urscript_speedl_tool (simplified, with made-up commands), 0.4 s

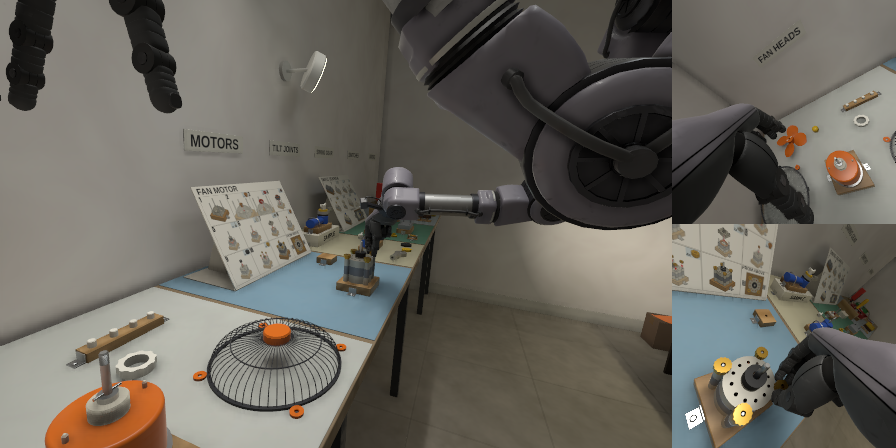R 118 252 887, -1 100 -1, -19 0 98, 11, tips 14 33 124, 21 59 125, 5 60 125, -12 43 56, -28 40 51. L -163 -34 215, 0 100 0, 99 0 -16, 96, tips 15 12 123, 26 -105 124, 5 -106 125, -16 -106 122, -40 -102 103. Base. Camera 360, 1 20 98, 100 -5 0

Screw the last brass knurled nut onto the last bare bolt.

right: speedl(in_tool([-0.001, 0.004, 0.000, -0.01, 0.00, 2.09]), a=5)
right: rq_move(255)
right: set_thumb([-0.003, -0.017, 0.006])
right: set_index([0.002, 0.008, 0.003])
right: set_middle([0.000, 0.009, 0.005])
right: set_ring([0.000, 0.000, 0.000])
right: set_little([0.000, 0.000, 0.000])
left: speedl(in_tool([0.000, 0.000, 0.000, 0.00, 0.00, 0.00]), a=5)
left: rq_move(0)
left: set_thumb([0.000, 0.000, 0.000])
left: set_index([0.000, 0.000, 0.000])
left: set_middle([0.000, 0.000, 0.000])
left: set_ring([0.000, 0.000, 0.000])
left: set_little([0.000, 0.000, 0.000])
set_base([0.000, 0.000, 0.000])
